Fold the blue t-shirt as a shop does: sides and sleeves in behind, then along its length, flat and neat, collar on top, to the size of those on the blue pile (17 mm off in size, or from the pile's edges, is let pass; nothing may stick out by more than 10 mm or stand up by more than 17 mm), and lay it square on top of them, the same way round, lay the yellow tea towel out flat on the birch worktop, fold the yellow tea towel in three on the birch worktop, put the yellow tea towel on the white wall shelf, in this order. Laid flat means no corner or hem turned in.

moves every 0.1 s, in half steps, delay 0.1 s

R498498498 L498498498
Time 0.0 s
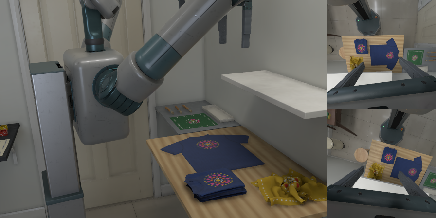C518 R556542548500600500464500593128e539492467 L526534643500600500463500593128e446483668

B500503500
B500512499
R496498501 B501524499
L492500509 B502536498
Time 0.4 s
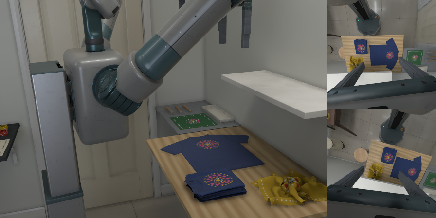C518 R556543549500600500464499593128e538492468 L526534644500600500464499593128e446483670

B502546498
B502555497
B502561497
B503565497
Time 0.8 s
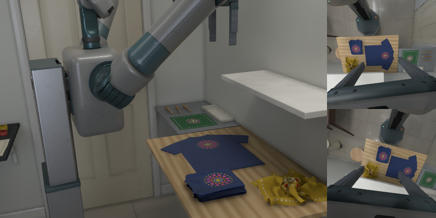C518 R548542570500600500465500594128e531491486 L519534664500600500464500593128e440484688

B503566497
B503566497
B502563497
B502557497
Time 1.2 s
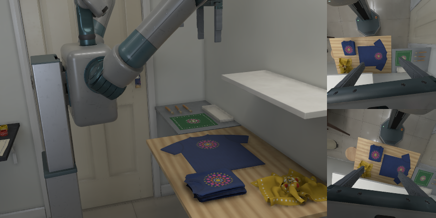C518 R540542595500600500465500594128e522492511 L512534690500600500465500594128e433483714

B502550497
B502541498
B501530499
B500517499
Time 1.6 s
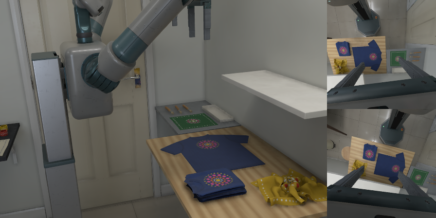C518 R533542614500600499466500594128e515492530 L506534709500600499466501594128e427483734

hold
hold
hold
hold
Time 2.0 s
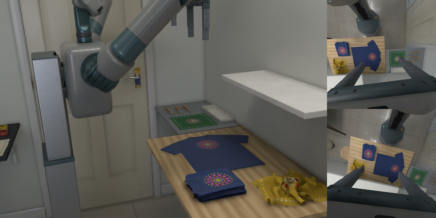C518 R533542615500600500466500594128e513492534 L505534710500600500466500594128e426483738

hold
hold
hold
hold
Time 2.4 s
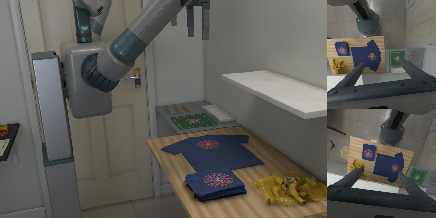C518 R532542616500600500466500594128e513492534 L505534711500600500466500594128e426483738

hold
R499510496500504500500 L497510493500504500500
R497520495500508500496 L495522493500508500496e511520518
R496534497500512500500 L494536491500512500500e517532532
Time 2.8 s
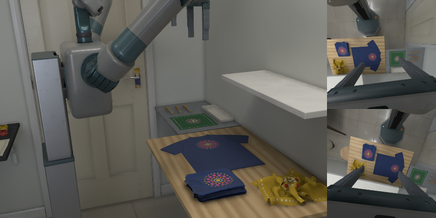C518 R533543615500600500467500594128e513492534 L505535710500600500467500594128e426483739

R497540495500516500494 L494544489500514500492e521540539
R499548496500518500500 L493552484500518500500e518538534
R497556493500520500495 L491558482500520500496
R498564491500522500500 L490566480500524500500
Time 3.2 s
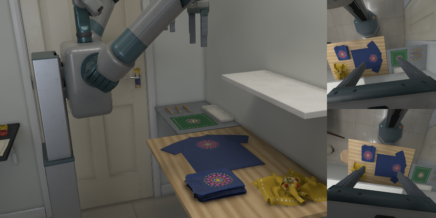C518 R533549615500600500475500597121e514493533 L505542709500600500474500597120e428489744

R498568489500526500496e512518488 L490572478500526500495
R498574491500528500500e512518490 L488580475500528500500
R498580491500530500494e512518490 L488586475500530500495
R498588491502532500500e516522491 L489592473498532500500
